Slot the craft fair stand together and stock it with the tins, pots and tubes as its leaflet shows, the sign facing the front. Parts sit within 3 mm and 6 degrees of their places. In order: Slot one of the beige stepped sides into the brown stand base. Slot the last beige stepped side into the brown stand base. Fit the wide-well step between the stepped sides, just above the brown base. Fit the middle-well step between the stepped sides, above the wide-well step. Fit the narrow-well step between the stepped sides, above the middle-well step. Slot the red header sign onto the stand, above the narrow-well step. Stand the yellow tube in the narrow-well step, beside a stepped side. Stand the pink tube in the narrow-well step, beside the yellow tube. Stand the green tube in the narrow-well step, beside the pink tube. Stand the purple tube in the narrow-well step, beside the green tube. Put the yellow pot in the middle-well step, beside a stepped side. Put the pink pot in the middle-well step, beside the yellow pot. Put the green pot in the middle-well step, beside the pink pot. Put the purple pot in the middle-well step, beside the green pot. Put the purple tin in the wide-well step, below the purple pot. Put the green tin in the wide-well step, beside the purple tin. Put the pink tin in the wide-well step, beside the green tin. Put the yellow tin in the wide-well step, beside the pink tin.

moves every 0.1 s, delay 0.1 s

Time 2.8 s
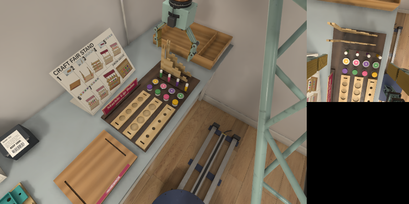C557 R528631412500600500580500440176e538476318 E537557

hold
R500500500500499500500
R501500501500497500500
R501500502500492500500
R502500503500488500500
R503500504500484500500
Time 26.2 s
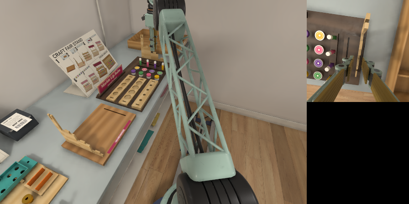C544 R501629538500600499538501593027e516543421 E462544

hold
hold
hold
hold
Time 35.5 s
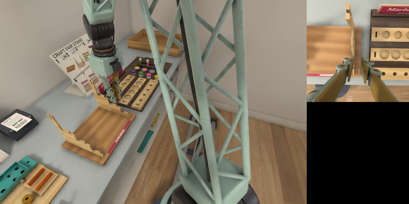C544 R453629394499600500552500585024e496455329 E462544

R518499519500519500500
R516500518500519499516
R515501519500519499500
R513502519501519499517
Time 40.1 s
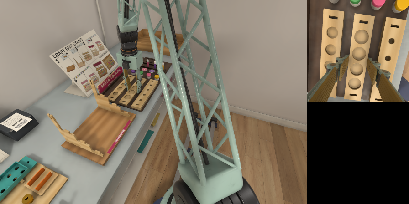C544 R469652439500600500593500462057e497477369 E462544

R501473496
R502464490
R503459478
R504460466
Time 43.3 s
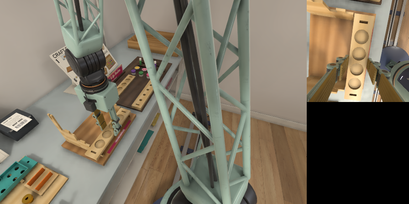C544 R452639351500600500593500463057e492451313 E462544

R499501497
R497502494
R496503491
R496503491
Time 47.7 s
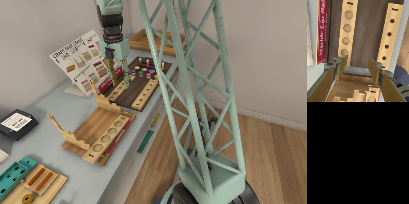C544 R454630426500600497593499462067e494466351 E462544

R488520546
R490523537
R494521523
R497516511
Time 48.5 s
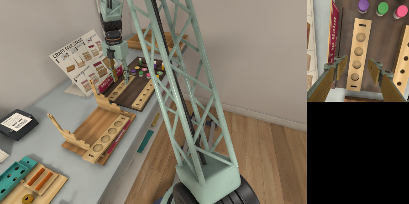C544 R449642448500600499593500462067e488480368 E462544

R500502500
R500506500
R500511500
R500519500
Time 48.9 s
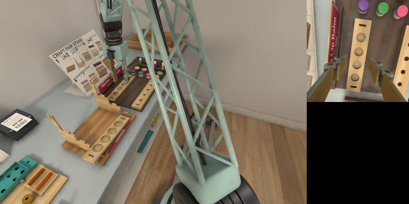C544 R449642448500600500593500462067e488480368 E462544

R500523500
R500521500
R500513500
R500505500
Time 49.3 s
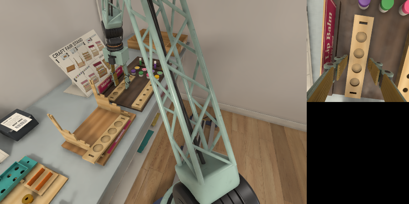C544 R449651448500600499593500462067e486484372 E462544

hold
hold
R500499500500500500460
R500500500500500500460
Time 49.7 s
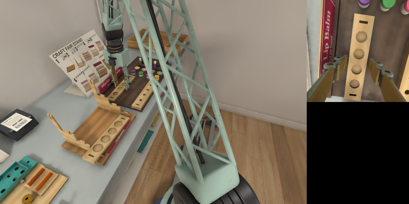C544 R449652448500600500593500462067e486484373 E462544

R500500500500500500460
R500500500500500500460
R500500500500500500490
R500500500500500500490
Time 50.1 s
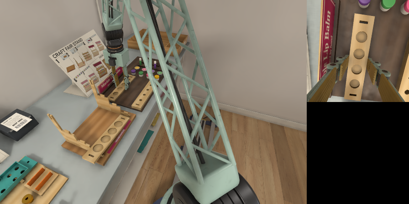C544 R449652448500600500593500462057e486484372 E462544

R500500500500500500490
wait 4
R500494500
R500485500
R500471497
R501461493
R503454483
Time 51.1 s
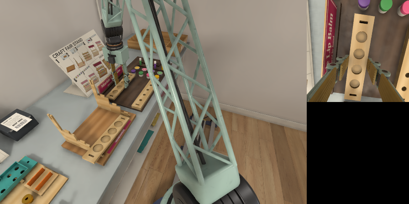C544 R449646447499600500593501462057e487481369 E462544

R504453474
R504457463
R504463457
R504472451
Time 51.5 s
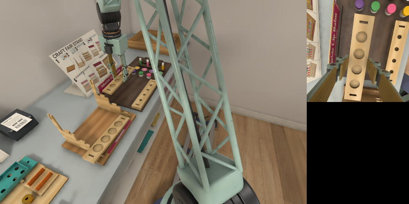C544 R450628437499600502593502462057e493469355 E462544

R503478447
R501484444
R498487443
R496492443
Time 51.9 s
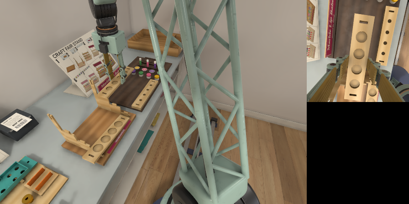C544 R452618416499600502593502462057e498457336 E462544

R494496442
R492500442
R489502442497499500500
R486505444
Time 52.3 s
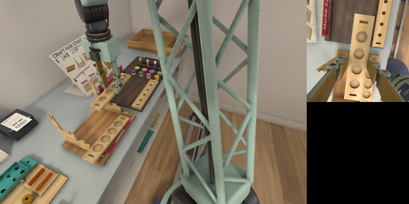C544 R449616393500600502593501462057e500451321 E462544

R484509445
R481513446
R480516448
R480520454
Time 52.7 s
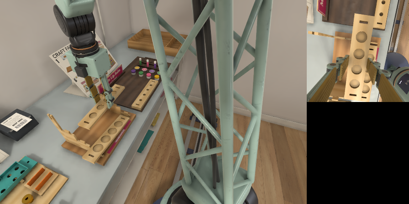C544 R443619371500600502593500463057e498448310 E462544

R482523462
R487521475497499501500
R493516487
R497508495
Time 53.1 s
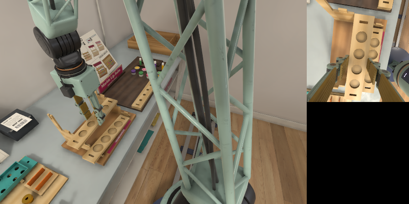C544 R436627355501600501593500463057e491449308 E462544

hold
hold
hold
R500504500
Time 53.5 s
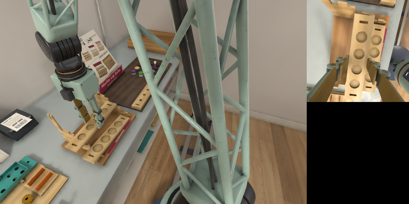C544 R435629354500600499593500464057e490450309 E462544

R500506500
R500507500
R500506500
R500507500
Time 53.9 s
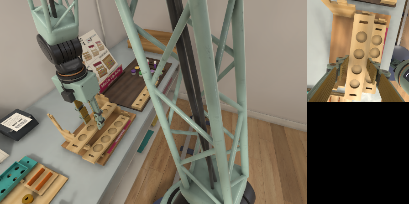C544 R435631354500600499593500464057e488451310 E462544

R500508500
R501509500
R500509500
R500507500
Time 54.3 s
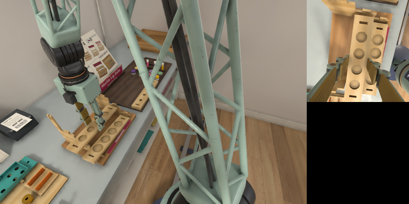C544 R435634354499600498593500464057e487452312 E462544

R500504500501499499500
hold
hold
R500497500
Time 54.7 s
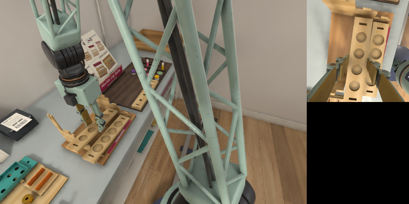C544 R435636354500600498593500464057e485453313 E462544

R500493500
R500488500
R500486500
R500488500
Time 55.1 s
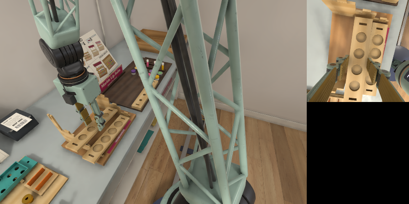C544 R435633354500600499593500464057e487451311 E462544

R500491500
R500495500
hold
hold
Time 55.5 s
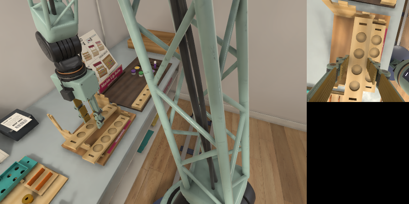C544 R435629354500600499593500464057e490450309 E462544

R500497500501500499500
R500494500502500499500
R500494499505500498500
R500496498507500497500
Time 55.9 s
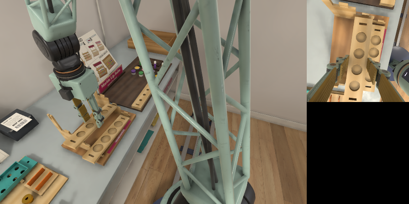C544 R435628354501600501593500464057e490450308 E462544

R500499498509501497500
R500501498508501497500
R499504499506500498500
R499505499504500498500
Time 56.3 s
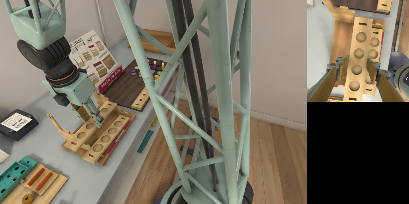C544 R435628353505599512593500463057e490449303 E462544

R500504499
R500502499500500500500
hold
hold
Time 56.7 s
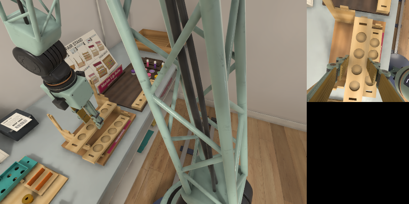C544 R435629353506599515593500463057e487449303 E462544

R500503501
R500506501500499500500
R500507501
R500506500
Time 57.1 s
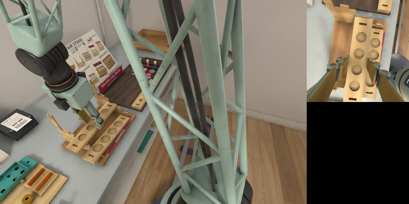C544 R435631353506599514593499464057e486450304 E462544

R500507500
R500508500
R501509500
R500509500501500500500
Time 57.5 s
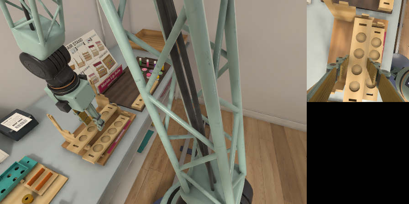C544 R435634353505599513593500464057e484451305 E462544

R500506500
hold
hold
R500502500
R500503500
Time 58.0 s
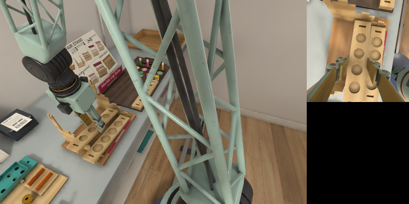C544 R435635353505599514593500464057e483452306 E462544

R500503500
hold
hold
hold
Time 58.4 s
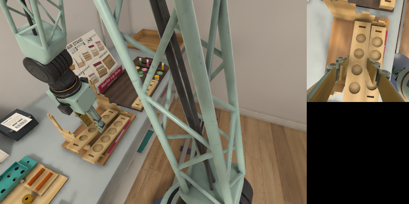C544 R435636353505599514593500464057e482452307 E462544

R500502500
R500503500
hold
hold
hold
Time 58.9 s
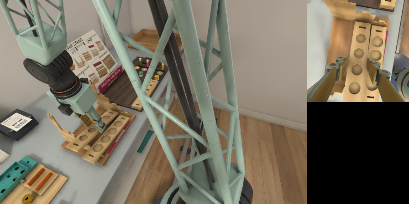C544 R435637353505599514593500464057e482452307 E462544

R500502500
R500504500
hold
hold
hold
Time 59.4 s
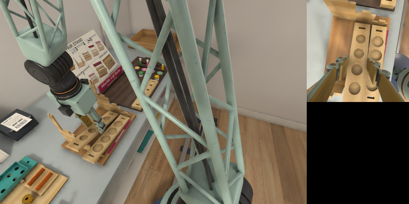C544 R435638353505599514593500464057e481453308 E462544

R500502500
R500503501
hold
R500501500
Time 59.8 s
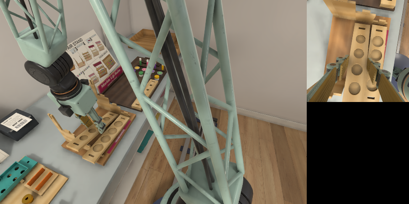C544 R435638353505599514593500464057e481453308 E462544

hold
hold
R500495500
R500490500
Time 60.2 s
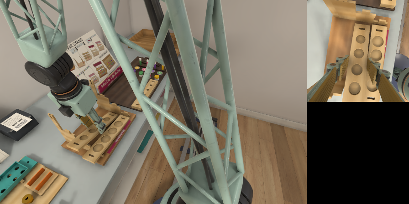C544 R435638353505599514593500464057e480453308 E462544

R501484500
R500482501
R500483500
R500486500
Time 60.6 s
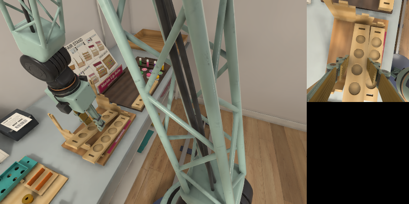C544 R435633353505599515593500464057e485451305 E462544

R500492500
hold
hold
hold
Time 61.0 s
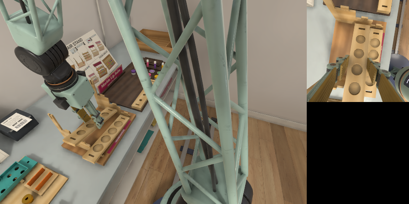C544 R435629353505599514593500464057e488449303 E462544

R500493500
R500486500
R500477500
R500472501
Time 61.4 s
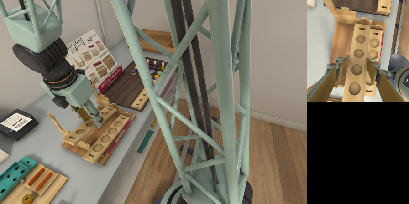C544 R435626353505599514593500464057e490448301 E462544

R500469500
R500472500501500499500
R499489499505500497500
R499506498509501495500
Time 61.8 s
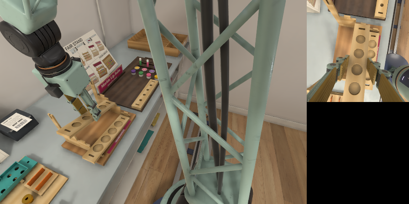C544 R435615353505599515593501464057e498445296 E462544

R498519498511500495500
R499522498512500495500
R499525497512500496500
R498526497511500496500
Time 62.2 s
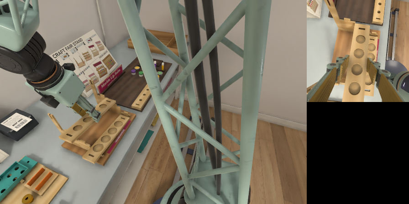C544 R435620352512595528593499464057e490447294 E462544

R499523498508499497500
R499518499505499498500
R500510499
R500503499501500500500
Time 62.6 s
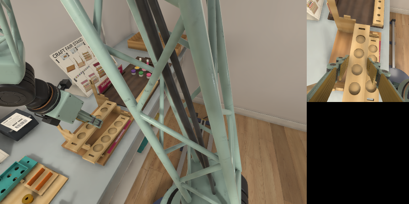C544 R435629352516590540593499464057e477452295 E462544

hold
hold
R501493501
R503486504
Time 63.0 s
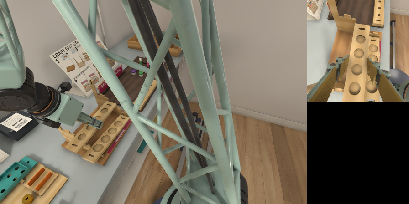C544 R435630351516590541593500464057e476452295 E462544

R510477512499500500500
R518473523498501501500
R526474534498501501500
R529480542499501501500
